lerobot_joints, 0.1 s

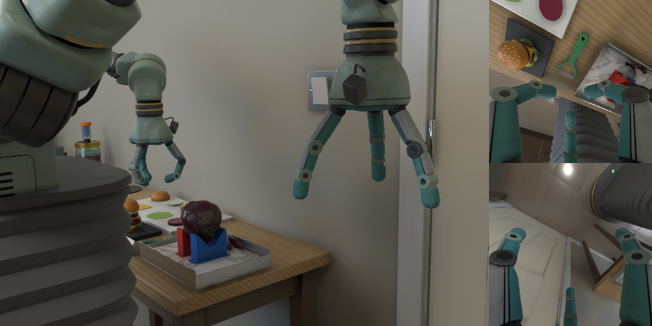R joints -26 131 20 118 -82 76 106, 397 -347 251, 0 0 -100, 0 100 0, 142, tips 0 -82 147, 71 41 147, -71 41 147. L joints 117 52 -126 115 -105 84 -2, 442 289 150, 0 0 -100, 83 -56 0, 46, tips 0 31 132, 27 -16 133, -26 -15 132. Torso joints 358. Base. Camera -84 -739 386, 60 78 -17, 79 -61 -3
{"right_j1.pos": -25.6, "right_j2.pos": 131.3, "right_j3.pos": 20.2, "right_j4.pos": 117.8, "right_j5.pos": -81.7, "right_j6.pos": 76.1, "right_j7.pos": 106.2, "right_grip.pos": 100, "right_thumb_x.pos": 0.0, "right_thumb_y.pos": -81.8, "right_thumb_z.pos": 146.7, "right_index_x.pos": 70.7, "right_index_y.pos": 40.8, "right_index_z.pos": 146.7, "right_middle_x.pos": -70.7, "right_middle_y.pos": 40.8, "right_middle_z.pos": 146.7, "left_j1.pos": 116.6, "left_j2.pos": 52.2, "left_j3.pos": -126.0, "left_j4.pos": 114.6, "left_j5.pos": -105.2, "left_j6.pos": 83.8, "left_j7.pos": -2.3, "left_grip.pos": 32, "left_thumb_x.pos": 0.0, "left_thumb_y.pos": 30.7, "left_thumb_z.pos": 132.5, "left_index_x.pos": 27.0, "left_index_y.pos": -15.8, "left_index_z.pos": 132.6, "left_middle_x.pos": -26.5, "left_middle_y.pos": -15.0, "left_middle_z.pos": 132.3, "t1.pos": 358.3, "forward.pos": 0.0, "left.pos": 0.0, "turn_left.pos": 0.0}

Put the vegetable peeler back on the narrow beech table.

{"right_j1.pos": -25.6, "right_j2.pos": 131.3, "right_j3.pos": 20.2, "right_j4.pos": 117.7, "right_j5.pos": -81.7, "right_j6.pos": 76.1, "right_j7.pos": 106.2, "right_grip.pos": 100, "right_thumb_x.pos": 0.0, "right_thumb_y.pos": -81.8, "right_thumb_z.pos": 146.7, "right_index_x.pos": 70.7, "right_index_y.pos": 40.8, "right_index_z.pos": 146.8, "right_middle_x.pos": -70.7, "right_middle_y.pos": 40.8, "right_middle_z.pos": 146.8, "left_j1.pos": 116.5, "left_j2.pos": 51.9, "left_j3.pos": -125.8, "left_j4.pos": 114.6, "left_j5.pos": -105.1, "left_j6.pos": 83.8, "left_j7.pos": -2.0, "left_grip.pos": 32, "left_thumb_x.pos": 0.0, "left_thumb_y.pos": 30.6, "left_thumb_z.pos": 132.5, "left_index_x.pos": 26.9, "left_index_y.pos": -15.8, "left_index_z.pos": 132.7, "left_middle_x.pos": -26.7, "left_middle_y.pos": -15.2, "left_middle_z.pos": 132.4, "t1.pos": 358.3, "forward.pos": -0.1, "left.pos": 0.2, "turn_left.pos": 0.0}
